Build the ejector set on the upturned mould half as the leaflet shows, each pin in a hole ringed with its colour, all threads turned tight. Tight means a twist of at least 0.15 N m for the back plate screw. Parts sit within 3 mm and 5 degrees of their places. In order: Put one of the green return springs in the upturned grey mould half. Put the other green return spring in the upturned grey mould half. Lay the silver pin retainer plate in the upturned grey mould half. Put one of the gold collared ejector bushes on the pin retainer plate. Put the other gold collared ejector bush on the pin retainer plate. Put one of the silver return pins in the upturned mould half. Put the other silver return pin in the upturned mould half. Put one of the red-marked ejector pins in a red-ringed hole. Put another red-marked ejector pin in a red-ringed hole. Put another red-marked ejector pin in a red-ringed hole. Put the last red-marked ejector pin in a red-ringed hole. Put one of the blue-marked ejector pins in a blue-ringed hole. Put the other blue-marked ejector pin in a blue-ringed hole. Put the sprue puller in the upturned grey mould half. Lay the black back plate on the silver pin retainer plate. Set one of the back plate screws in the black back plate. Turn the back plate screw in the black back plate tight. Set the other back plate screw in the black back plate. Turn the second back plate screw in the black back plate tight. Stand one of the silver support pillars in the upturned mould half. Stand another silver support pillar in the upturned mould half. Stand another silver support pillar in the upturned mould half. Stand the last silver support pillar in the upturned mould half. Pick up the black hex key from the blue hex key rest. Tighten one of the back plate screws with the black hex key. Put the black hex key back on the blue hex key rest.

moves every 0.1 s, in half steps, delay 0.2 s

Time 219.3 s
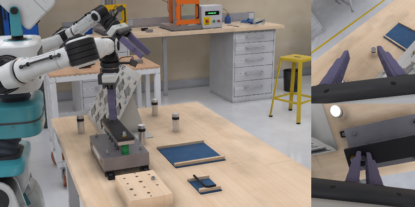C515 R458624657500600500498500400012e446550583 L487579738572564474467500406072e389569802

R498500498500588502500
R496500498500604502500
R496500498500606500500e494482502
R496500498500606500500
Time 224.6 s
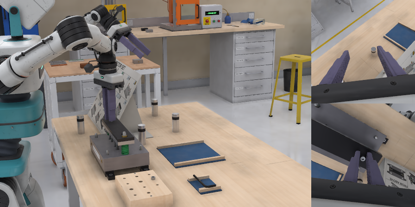C515 R455625656500600500438500579017e441537585 L487579739572564474467500406072e389569802

R504498498500414500500
R504500498500398500500
R504500498500394500500e506518492
R504500500500394500500
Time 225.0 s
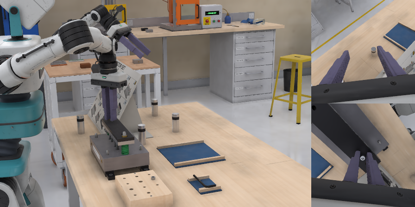C515 R456625656500600499411500545017e442539584 L487579739572564474467500406072e389569802

R506500500500394500500
R506502502500394500500e508520498
R504502502500392500500
R502500504500392500500
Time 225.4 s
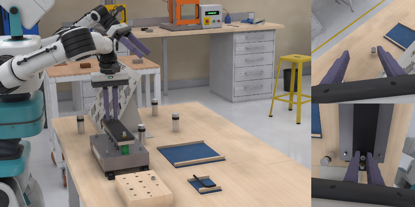C515 R457625656500600500406500465017e443544583 L487579739572564474467500406072e389569802

R502500504500394500500e504510500
R502500504500394500500
R500500504500402500483
R500500502500440500500
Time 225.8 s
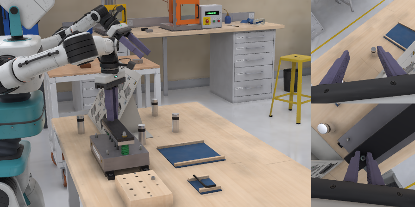C515 R457625656501600500462500408017e445548583 L487579738572564474467500406072e389569802

R500500500500478500500
R496500500
hold
hold
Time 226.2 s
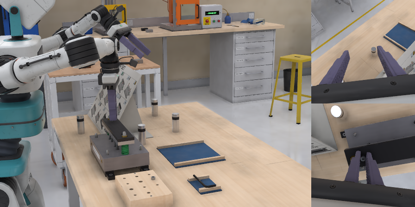C515 R458625657501600500499500400012e446550583 L487579738572564474467500406072e389569802

R496500500500508500500
R496500500500546500500
R496500498500588502500e496486502
R494500498500606502500
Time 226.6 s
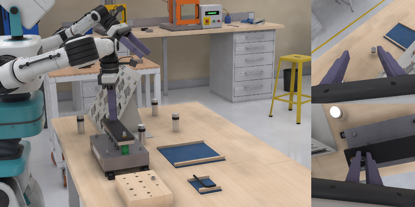C515 R458625657501600500484500401012e445550583 L487579738572564474467500406072e389569802

R494500498500608500500e494482502
R494500500500608500500
R494500500502610500500e492478502
R494500502502610500500
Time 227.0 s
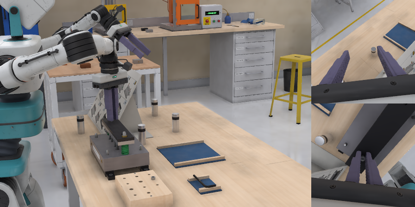C515 R457625656501600499424500435012e444547583 L487579738572564474467500406072e389569802

R494500502502608500500
R494500504502608500500e492478506
R496500504502610500500
R496500506500608500500
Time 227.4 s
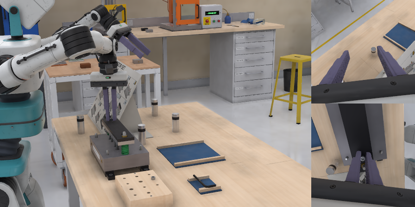C515 R456625655500600499401500511012e443543583 L487579738572564474467500406072e389568802

R498500506500600500510e492478510
R500500504502564500505
R500500502
R500500500500504500500
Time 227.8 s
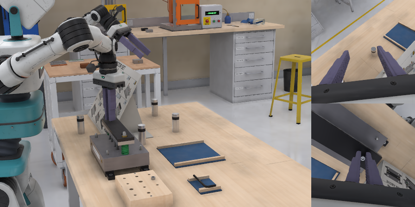C515 R455625656499600499437500578011e441538585 L487579739572564474467500406072e389569802

R498500502
hold
R498500500500492500500
R500500500500454500500
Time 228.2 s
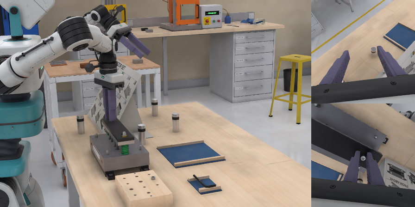C515 R455625656499600499439500579016e441537585 L487579739572564474467500406072e389569802

R502500498500414500500
R506500498500398500500e506518490
R506500498500394500500
R504500500500392500500
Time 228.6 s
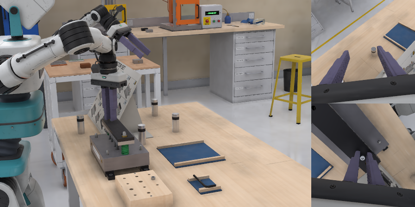C515 R456625656500600499407500536017e442541584 L487579739572564474467500406072e389569802

R504500500500392500500e506520494
R504500502500394500500
R504500502500394500500
R504500504500394500500e506514500
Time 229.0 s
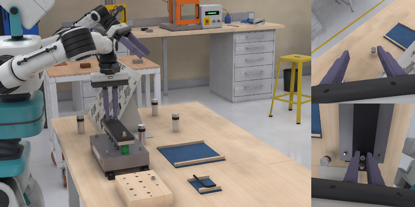C515 R456625656501600499406500465017e443544583 L487579739572564474467500406072e389569802

R504502504500394500500
R502500504500394500500
R500500504500400500483
R500500502500438500500e502504504
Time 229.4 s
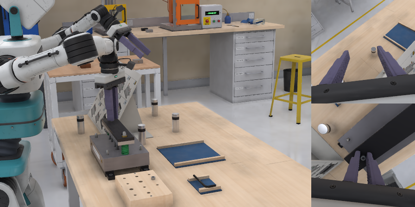C515 R457625656501600500461501408017e445548583 L487579739572564474467500406072e389569802

hold
hold
R498500502500500500500
hold
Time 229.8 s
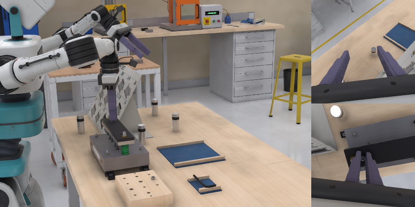C515 R458625657501600501498501400012e445550582 L487579739572564474467500406072e389569802

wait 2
R496500498500546502500
R496500496498592502500
R496500496498608502500e496482504
R494500498500608502500
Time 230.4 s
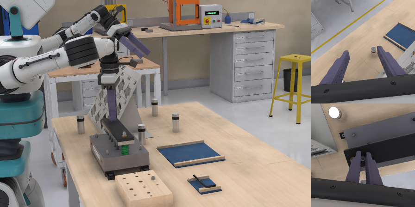C515 R458625656501600500475500403012e445549583 L487579738572564474467500406072e389569802

R494500500500608500500
R494500500500608500500e492480502
R494500502502606500500
R494500502502606500500
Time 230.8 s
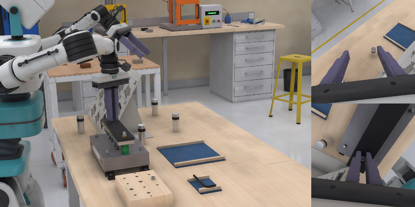C515 R457625655500600499417499444012e444546583 L487579738572564474467500406072e389568802

R494500504502606500500e492476504
R496500502500606500500
R496500502500608500500
R496500502500600500510
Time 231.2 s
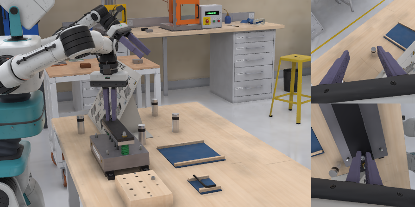C515 R456625656500600500402500522011e442542583 L487579738572564474467500406072e389568802

R498500502500560500506e492484506
R498500502500520500500
hold
R500500500
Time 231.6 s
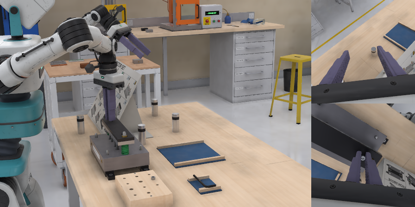C515 R455625656500600500437500578011e441538585 L487579739572564474467500406072e389569802

hold
R500500500500492500500
R502500500500454500500
R502500500500414500500
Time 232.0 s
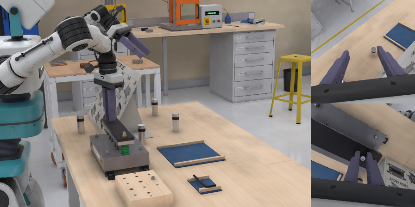C515 R455625656500600500439500579016e441537585 L487579738572564474467500406072e389569802

R504500498500396500500e508520492
R506500496500394500500
R506500500500394500500
R504500500500394500500e506516498
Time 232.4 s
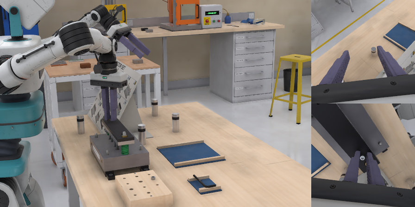C515 R456625656500600500406500535017e442541584 L487579739572564474467500406072e389569802

R504500502500394502500
R504500502500394500500
R504500502500392500500
R502500502500392500500e506514502
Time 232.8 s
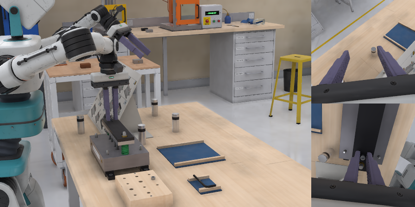C515 R457625656500600500410500456017e444545583 L487579739572564474467500406072e389569802

R502500504500394500500
R502500504500402500483
R500502504500440500500
R500500502500480500500
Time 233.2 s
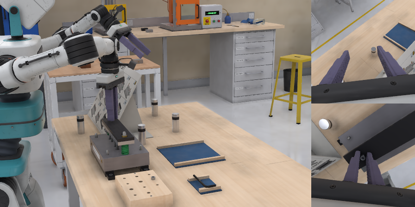C515 R457625656500600500471500404017e445549583 L487579739572564474467500406072e389568802

R498500500500496500500
hold
hold
R498500500500508500500
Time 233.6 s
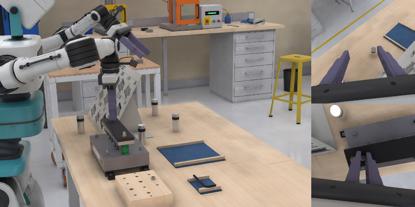C515 R458625657500600500498500400012e446551583 L487579738572564474467500406072e389568802

R498500498500546500500e496488502
R498500498500586500500
R496500498500604500500
R496500498500606502500e494482500
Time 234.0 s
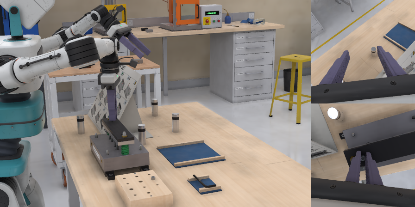C515 R458625657500600500483500401012e445550583 L487579738572564474467500406072e389569802

R494500498500606502500
R494500500500606500500
R494500500500606500500e492480502
R494500502502606500500
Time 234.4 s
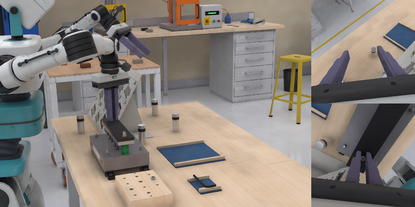C515 R457625656500600499417499444012e444546583 L487579738572564474467500406072e389568802

R494500502500606500500
R496500504500606500500e492478506
R496500504500606500500
R496500504502600500510
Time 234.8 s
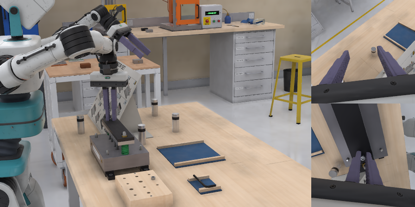C515 R456625655500600500402500522012e443542583 L487579738572564474467500406072e389569802

R498500504500562500505
R500500502500520500500
hold
R500500504502492500500
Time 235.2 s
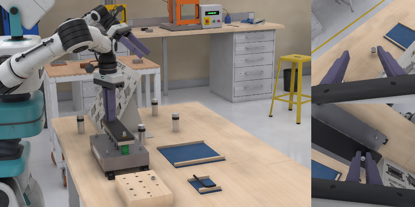C515 R455625656499600500438500578015e441538585 L487579738572564474467500406072e389569802

R502500500500454500500e502504498
R502500498500414500500
R504500498500396500500
R504500498500394500500
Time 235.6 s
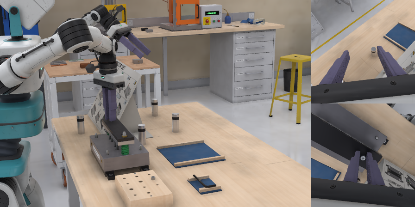C515 R455625656499600500428500569017e441539585 L487579738572564474467500406072e389569802

R506500500500394500500e506516496
R506500500500392500500
R504500502500392500500
R504500502500394500500e506516498
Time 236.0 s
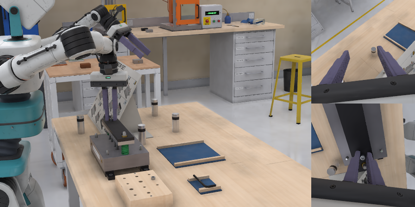C515 R456625656500600500401500485017e443545583 L487579738572564474467500406072e389569802

R504500502500394500500
R502500502500394500500
R502500504500394500500e506514502
R502500504500400500483
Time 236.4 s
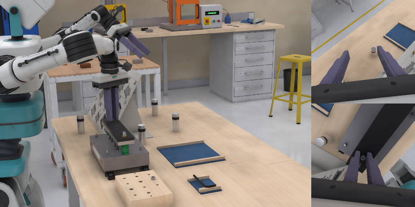C515 R457625656500600500435500424017e445548583 L487579739572564474467500406072e389569802

R500500504500438500500
R500500502500480500500
hold
hold
